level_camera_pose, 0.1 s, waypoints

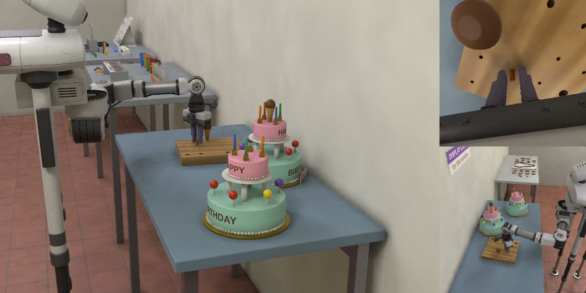R -90 651 2121, 0 100 0, 77 0 -63, 20. Base. Camera 709, 0 30 95, 100 0 0
R477663780500600500577500437020 B500500500

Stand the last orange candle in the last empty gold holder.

R477663780500600500578500437000
